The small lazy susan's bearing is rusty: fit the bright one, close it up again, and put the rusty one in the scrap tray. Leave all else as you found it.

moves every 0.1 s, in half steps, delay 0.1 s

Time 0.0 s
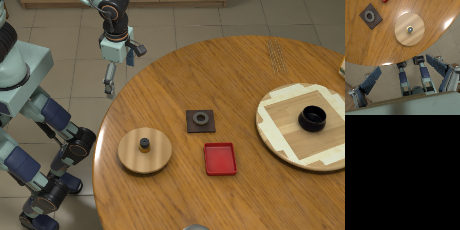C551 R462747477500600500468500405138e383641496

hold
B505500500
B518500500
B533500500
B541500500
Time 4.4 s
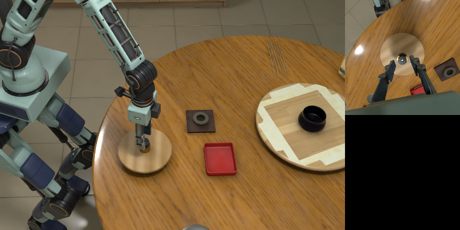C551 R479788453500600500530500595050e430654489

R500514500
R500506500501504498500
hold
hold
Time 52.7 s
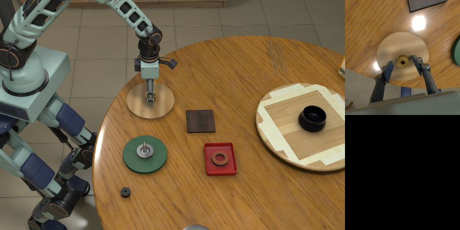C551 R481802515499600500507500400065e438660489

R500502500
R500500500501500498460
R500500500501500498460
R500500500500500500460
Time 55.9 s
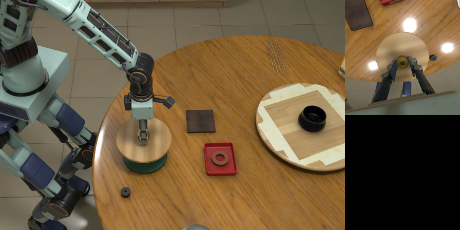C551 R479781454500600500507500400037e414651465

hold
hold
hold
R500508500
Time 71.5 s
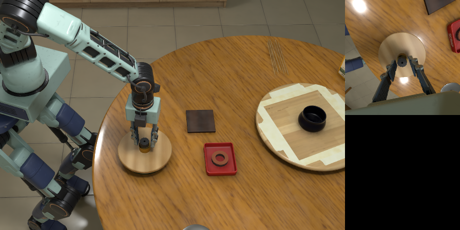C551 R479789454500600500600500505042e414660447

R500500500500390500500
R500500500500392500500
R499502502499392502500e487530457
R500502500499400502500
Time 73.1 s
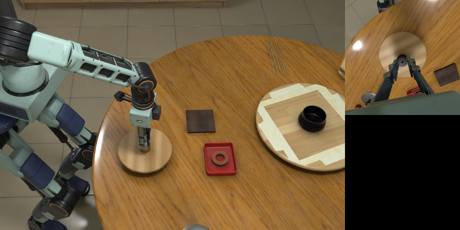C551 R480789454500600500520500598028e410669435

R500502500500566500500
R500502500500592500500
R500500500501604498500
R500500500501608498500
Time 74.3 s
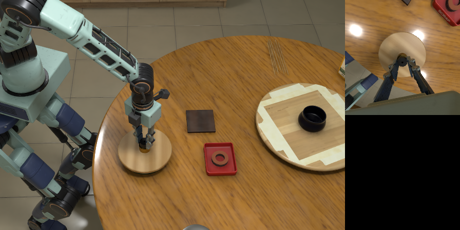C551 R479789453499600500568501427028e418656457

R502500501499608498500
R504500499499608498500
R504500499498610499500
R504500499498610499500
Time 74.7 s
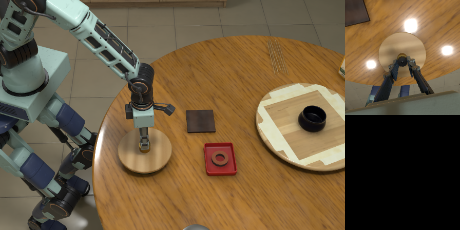C551 R479789454499600501482500402028e421654465

R502500499499612498500e510496525
R502500499499610498500
R503500497500608500500
R503500497500610500500
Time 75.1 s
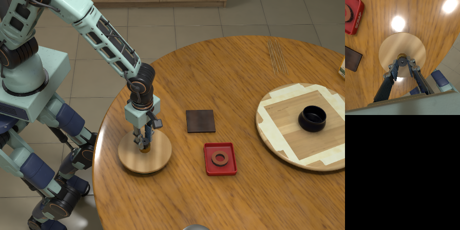C551 R479789454500600500421500439028e423653470

R503500497498610499500
R503500497498610499500
R503500497498608499500
R501500496498608499500
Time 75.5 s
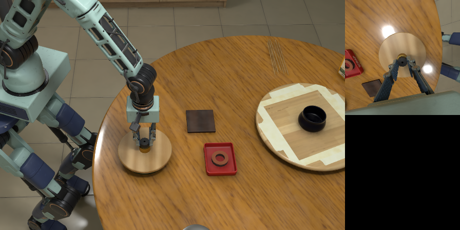C551 R479789454500600501402500517028e426653477

R501500496498610499500
R501500496500610500500
R501500498500610500500
R501500498500610500500
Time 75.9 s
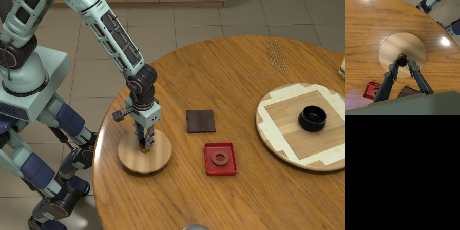C551 R479789453500600500446500584028e428653483

R501500498500606500500e510504523
R501500498500590500500
R501500498500572500500
R501500498500548500500
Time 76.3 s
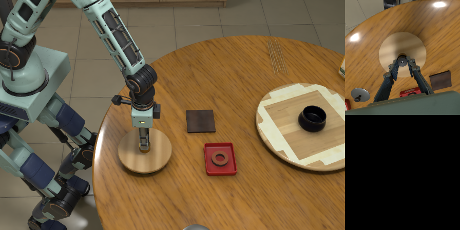C551 R479789453500600500516500599028e430654488

R500500500500524500500
R500500500500510500500
hold
hold
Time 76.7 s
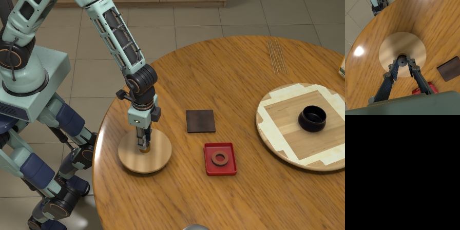C551 R479789453500600500533500594028e431654489

R500500500500500500513
hold
hold
hold
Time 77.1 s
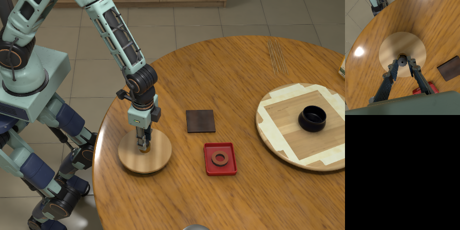C551 R479789453500600500534500594042e431654489

R500500500500494500500
R500500500500464500500
R500500500500432500500
R500500500500408500500
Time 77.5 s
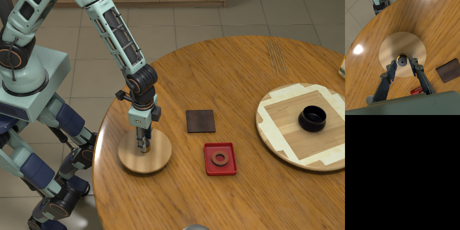C551 R479789453500600500516500599042e430654487

R500500500500396500500
R500500500500392500500
R500500500500392500500
R500500500500392500500e486498467
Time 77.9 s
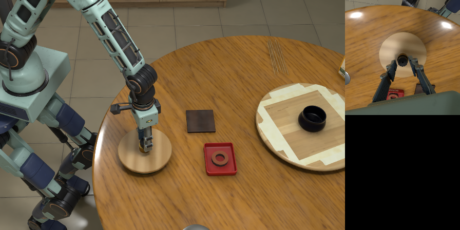C551 R479789453500600500441500581042e428653482

R500500500500392500500
R501500498500390500500
R500500500500390500500
R500500500500392500500
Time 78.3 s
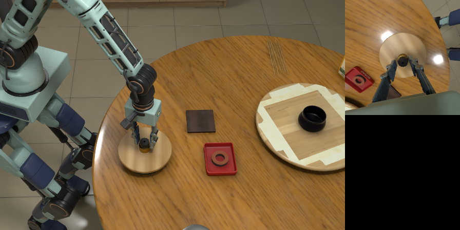C551 R479789453500600500400500501042e425653475

R500500500500390500500
R500500500500390500500e486502467
R500500500498392499500
R498500499498392501500
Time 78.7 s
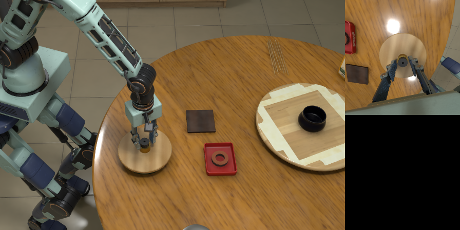C551 R479789453500600500424500434042e422653469

R499500502499390502500
R500500500499390502500
R500500500500392500500e485508463
R500500500500392500500
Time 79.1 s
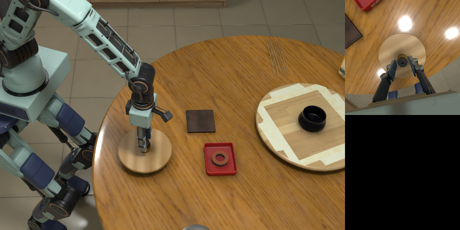C551 R479789454500600500507500400042e420655462

R499502498499390502500
R500502500499390502500
R500500500499392502500
R500500500499392502500
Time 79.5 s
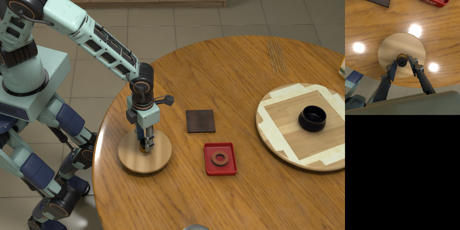C551 R479789453500600500572500431042e417657455

R500500500502392501500
R500500500502392501500e482520458
R500500500500390500500
R499502502499390502500
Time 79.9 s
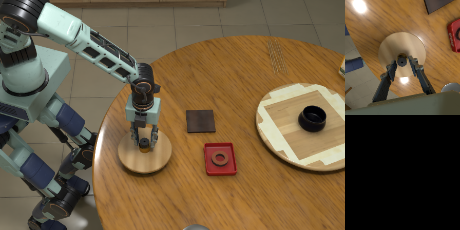C551 R479789453500600500600500505042e414661447

R499502502499390502500
R501500498500392500500
R500500500500394500500e485528457
R499500502500402500500
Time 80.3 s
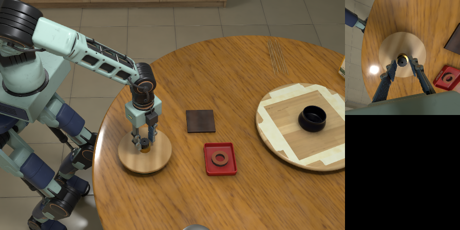C551 R479789454500600500555500583042e411666438

R500500500500418500500
R500500500500452500500
R500500500499484502500
hold
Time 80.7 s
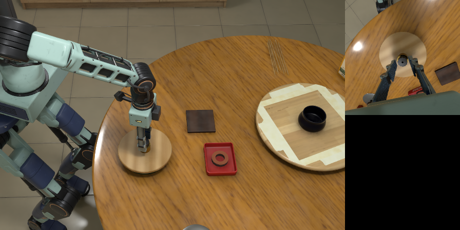C551 R479789454500600500519500598042e410669434

R500502500500500500460
R500502500500500500460
R500500500500502500460
hold
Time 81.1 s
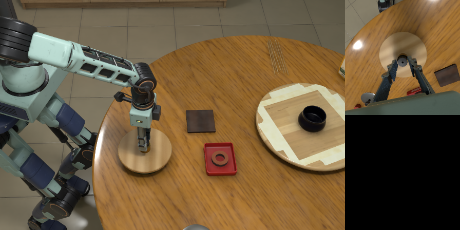C551 R479789454500600500519500598028e410669434

hold
hold
R500500500500506500500
R500500500501534498500
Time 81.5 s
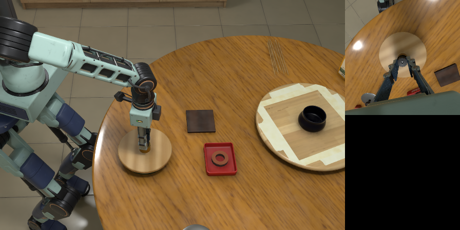C551 R479789454500600500520500598028e410669435

R500500500501566498500
R500500500500590500500
R500500500501604498500
R500500500501608498500
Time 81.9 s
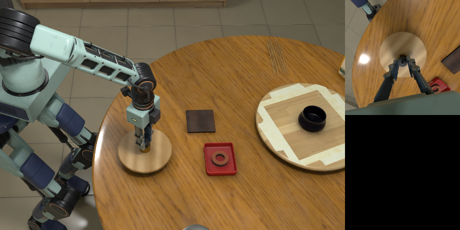C551 R479789454500600500574500567028e412664441

R500498500501610498500
R500498500501612498500e509480536
R500498500501610498500
R502498501499610498500
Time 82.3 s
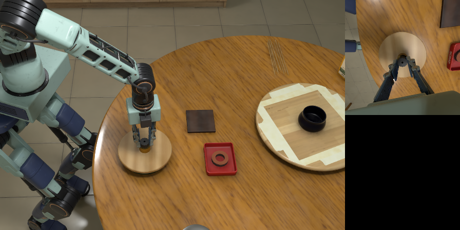C551 R479789454499600500600501501028e415660449

R502498501499610498500
R502498501499608498500
R502498501499610498500
R502498499499610498500
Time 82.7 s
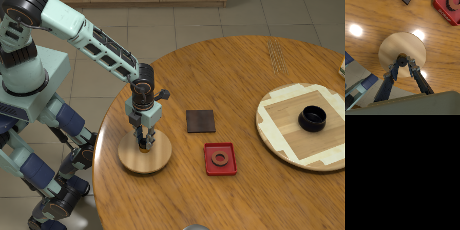C551 R479789454499600501568501427028e418656457

R502498499499610498500
R502498499499610498500
R502498499499608498500
R502498499499610498500e509492529
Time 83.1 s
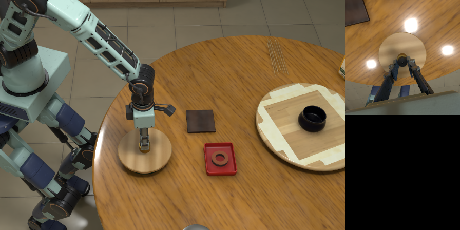C551 R479789454499600501492501400028e421654464

R502498499498610499500
R502498499498610499500
R502498499498608499500
R502498499498610499500
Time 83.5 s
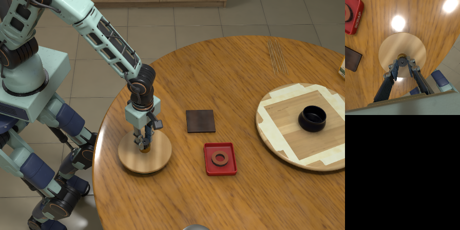C551 R479790454500600501421500439028e423653471

R502498499498610499500
R503498497498610499500
R503498497500608500500
R502498499500610500500
